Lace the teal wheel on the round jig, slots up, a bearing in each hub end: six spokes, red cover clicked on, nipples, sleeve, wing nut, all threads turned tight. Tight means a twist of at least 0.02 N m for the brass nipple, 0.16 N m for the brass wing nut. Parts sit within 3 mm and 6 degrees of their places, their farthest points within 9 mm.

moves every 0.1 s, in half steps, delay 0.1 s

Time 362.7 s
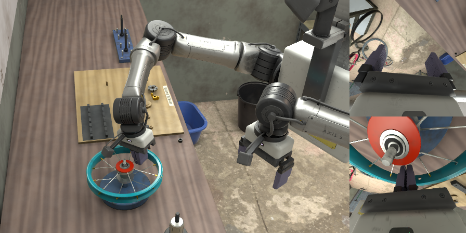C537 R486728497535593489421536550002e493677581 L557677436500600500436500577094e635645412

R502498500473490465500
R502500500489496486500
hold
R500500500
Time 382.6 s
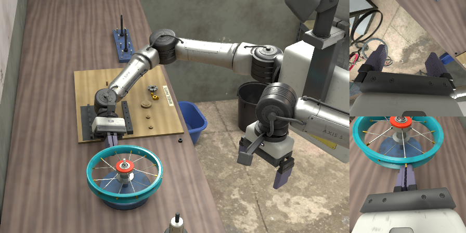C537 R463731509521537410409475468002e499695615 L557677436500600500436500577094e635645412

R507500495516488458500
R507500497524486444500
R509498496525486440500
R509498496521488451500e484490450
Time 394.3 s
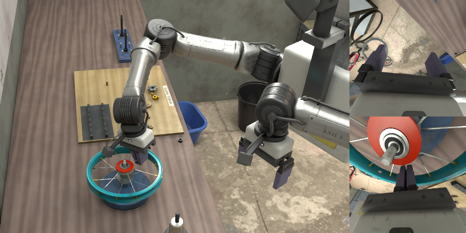C537 R486728497535593488421536549002e493676581 L557677435500600500436500577094e635645412

R502498500474492468500
R500500500503502504500
R498502498525510532500
R498502500547518562500
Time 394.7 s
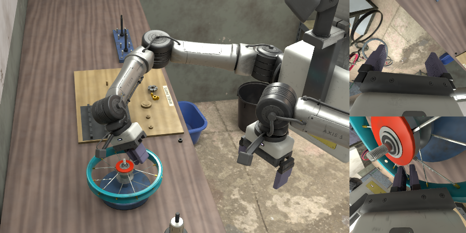C537 R486728498549585479426553541008e493678582 L557677436500600500436500577094e635645412

R494502503563524582500e518404437
R493500505571526592500
R491498506571526594500
R493496505563524583500
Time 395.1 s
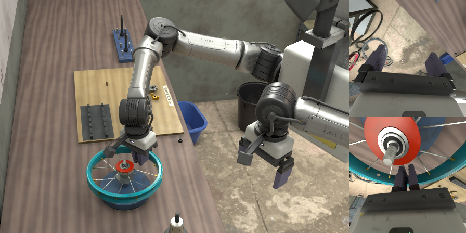C537 R485728498494598518424484562008e498660565 L557677436500600500436500577094e635644412

R496494503550520568492
R498496502530512541500
hold
hold
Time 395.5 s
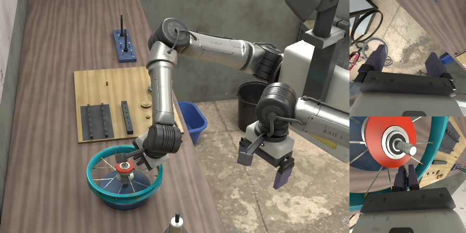C537 R485727499461579547447439559008e503655551 L558677435500600500436500577094e635644412

hold
R500500500
R500502500495498493500e499496506
R502504498472490463500
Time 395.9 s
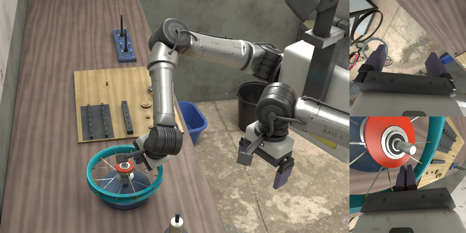C537 R485727499462579547446439559002e503655551 L557677436500600500436500577094e635644412

R506504497448480431500
R506504497434474411500
R507502497429472406500
R509500494426472404500
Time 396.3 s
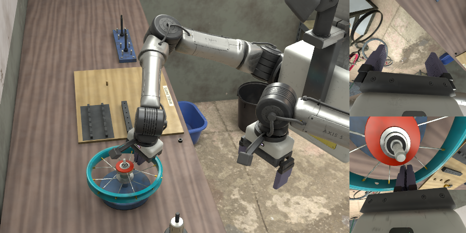C537 R486728498502599511421495561002e495666574 L557677436500600500436500577094e635645412

R507498495429474410510
R504498497449482435507
R502498500475492468500
R500500500503502504500e502486500
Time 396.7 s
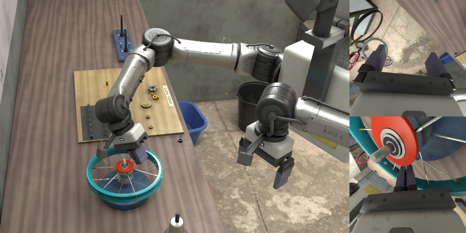C537 R487727497553581477428558538002e493681583 L557677436500600500436500577094e635644412

R498502500525510532500e506452489
R496502501547518562500
R494502503563524583500
R493500503571526594500
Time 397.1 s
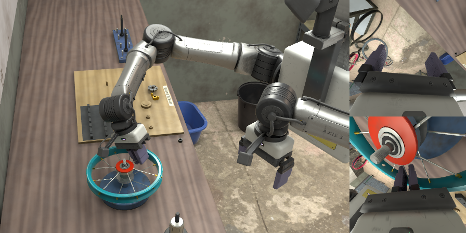C537 R486728498518598499419515557008e495667577 L557677436500600500436500577094e635645412

R493498505571526592500
R493496505563524583500
R494494503550520568492
R498496502530512541500
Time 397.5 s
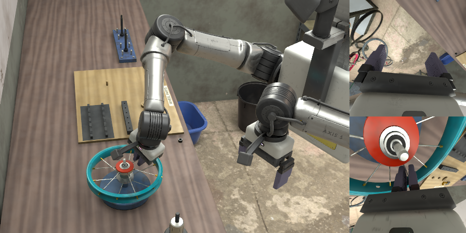C537 R485728499466584542442446561008e502655554 L558677436500600500436500577094e635645412

hold
R498500502
hold
hold
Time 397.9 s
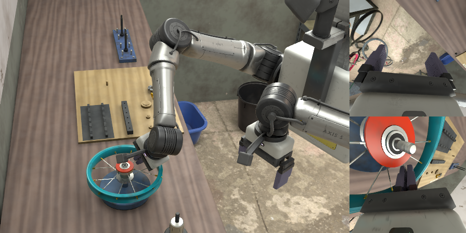C537 R484727499461579548447439558003e504655551 L557677436500600500436500577094e635645412

R502502498495498493500
R504504497472490463500
R506506497447480429500e458532610
R506506499434474411500
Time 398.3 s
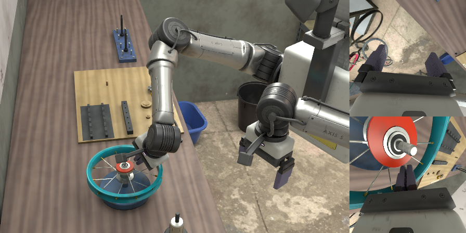C537 R485728498480593530431465563002e499658562 L558677435500600500436500577094e635645412

R506502497429472406500
R509500494426472404500
R507498495429474410510
R504496497449482437507
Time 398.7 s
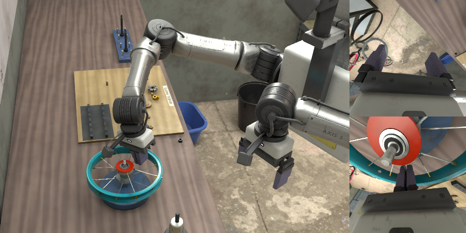C537 R486728497535593488421536549002e493676581 L557677436500600500436500577094e635645412

R502498500471490465500
hold
hold
R500500500
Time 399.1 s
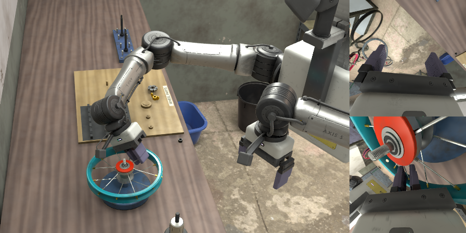C537 R487727497556579475429561535008e493682584 L557677436500600500436500577094e635645412

hold
hold
hold
R498502500522508528500e504458489
R496504503546518558500
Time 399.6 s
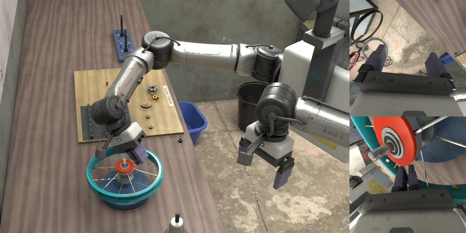C537 R487728498550584479426554540008e493679583 L557677436500600500436500577094e635645412

R494500501561524582500
R493502503568526589500
R493498503569526591500
R493496505563524585500
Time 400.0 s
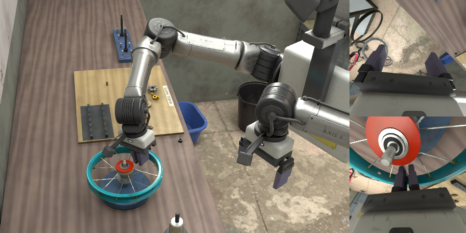C537 R485728498501599513422492562008e497661568 L557677436500600500436500577094e635645412

R495494505552520569500e530474402
R496496503539514552492
R498498502522508528500
hold
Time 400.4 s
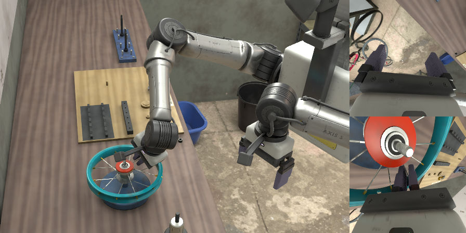C537 R485727499462580547446440559004e502657552 L558677436500600500436500577094e635645412

hold
R500502500497498494500
R504506497472490463500
R506506497447480429500
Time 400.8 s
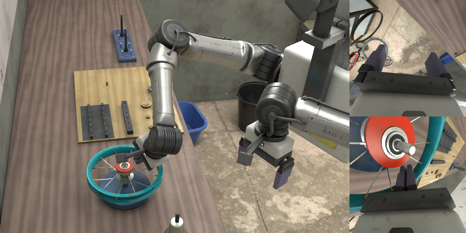C537 R485728498468586541440449561002e501658556 L558677435500600500436500577094e635645412

R506504499433474409500
R507502497429472406500
R509500494426472404500
R507498497429474410510
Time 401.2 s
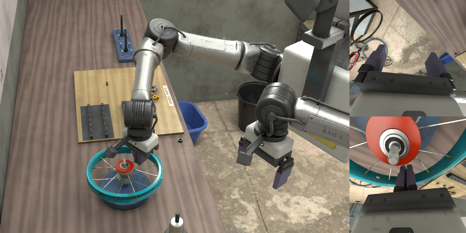C537 R486728498519598499419516556002e494673579 L557677436500600500436500577094e635645412

R504498499449482437507
R502500500475492468500
R502502500503502504500e500490498
R498502500525510532500e504454487
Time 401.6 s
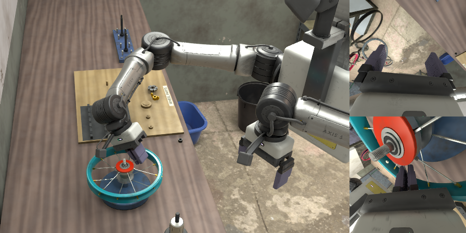C537 R487728498552582478427557539008e493682583 L557677436500600500436500577094e635644412

R496502501547518562500
R493504503563524583500
R493498503571526592500
R493496503571526594500
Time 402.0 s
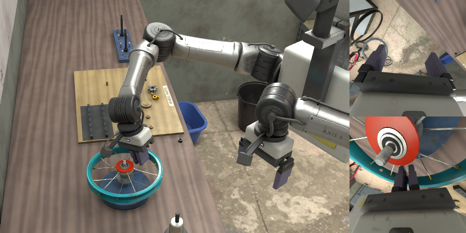C537 R485728498502599511421495561008e496665572 L557677436500600500436500577094e635645412

R494494503563524583500
R496494503550520568492
R497496505530512541500
R498498502
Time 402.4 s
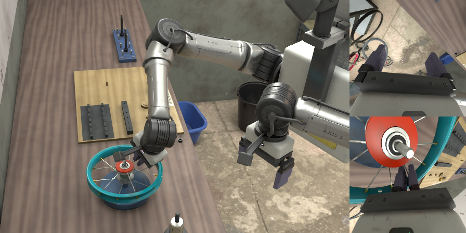C537 R485728499463581545445442560008e502658552 L558677435500600500436500577094e635645412

hold
hold
hold
R502502500495498493500e498496511
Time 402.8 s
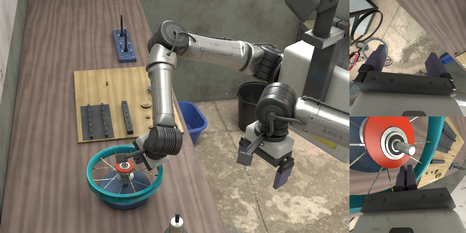C537 R484727499461579548447439558002e502658552 L557677436500600500436500577094e635645412

R502504498472490463500
R504504497447480429500
R506506497434474411500
R507502497429472406500
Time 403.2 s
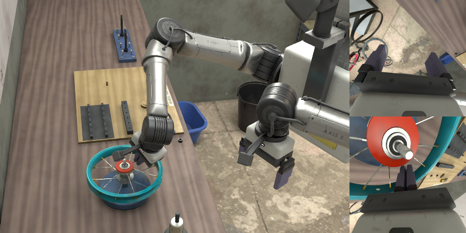C537 R485728498495598518423485562002e496664569 L557677436500600500436500577094e635645412

R509500494426472404500
R507498497429474410510e484592566
R504498499449482437507
R502498500475492468500
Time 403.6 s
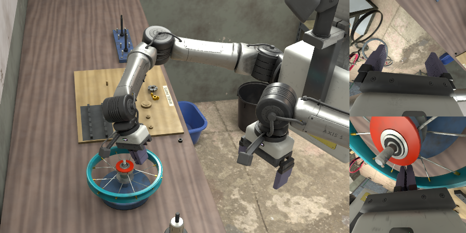C537 R486728497548586480425551542002e493680583 L557677436500600500436500577094e635645412

R500500500505502505500
R498502500528510537500
R496502501549518566500
R494502503563526583500
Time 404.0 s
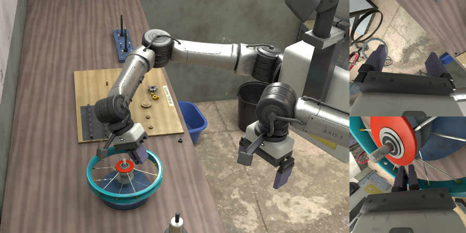C537 R486728498539591486422541547008e493674580 L557677436500600500436500577094e635645412

R493500503571528594500e528404403
R493498503569526593500e536418381
R493494503558522578500e537444387
R496496503544516559492e532470412
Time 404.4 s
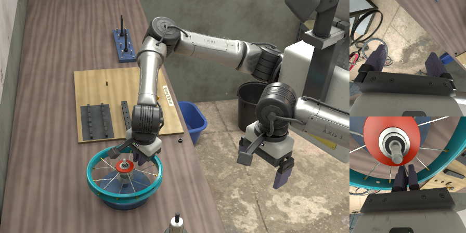C537 R485728498474590535434457562008e500658559 L558677435500600500436500577094e635644412

R497498505527510535500
R498498502514506518500
hold
R500500500
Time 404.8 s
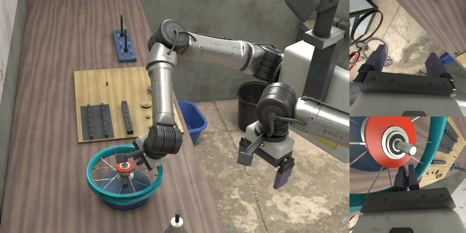C537 R484727499461579547447439559003e503657552 L557677436500600500436500577094e635645412

hold
hold
hold
hold
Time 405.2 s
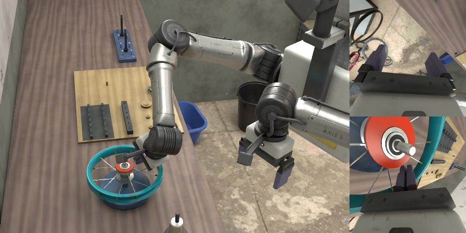C537 R484727499462579547447439559002e503657551 L557677436500600500436500577094e635645412

R504504499475490464500
R506506497445478427500
R504504499429472406500
R506502497428472404500
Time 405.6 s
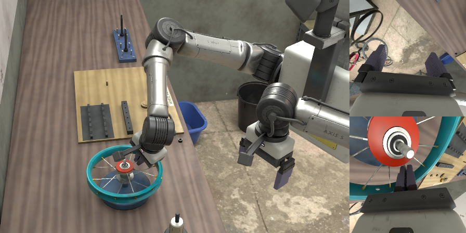C537 R485728498487596523427475563002e496663569 L557677435500600500436500577094e635645412

R509500494428472404500e475592592
R509498494429474410510e484592564
R504498499449482437507
R502500500473492468500
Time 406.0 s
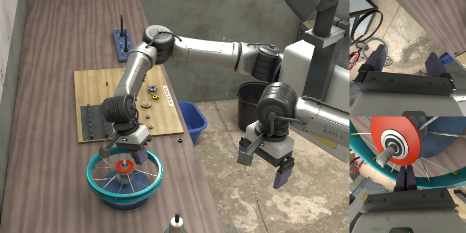C537 R487728497551583479426555539002e493680583 L557677436500600500436500577094e635645412

R500500500503502504500
R498502502525510532500
R496502503547518562500
R494502503563524583500e517408440
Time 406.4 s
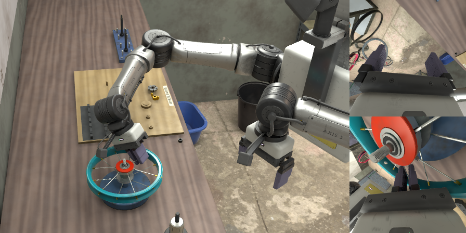C537 R486728498541590485422543546008e493675581 L557677436500600500436500577094e635644412

R492500502571528594500
R493496503571528594500
R493496505561524584500e540440380
R495494505550518568492e539462395
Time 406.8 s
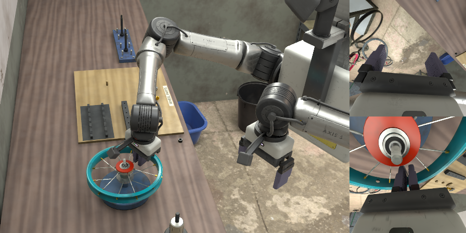C537 R485728499480593530431465563008e500658560 L557677435500600500436500577094e635644412

R496496503530512539500
hold
R498500502502500502500
hold
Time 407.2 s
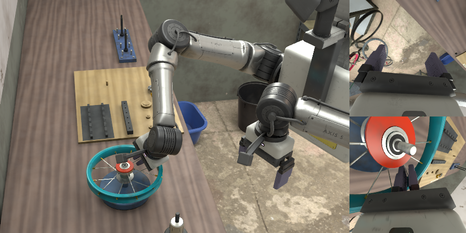C537 R484727499462579547447439559003e503656551 L557677436500600500436500577094e635644412

R502500500500500500500
R502500500495498495500
R504504497472490463500
R504506497447480429500
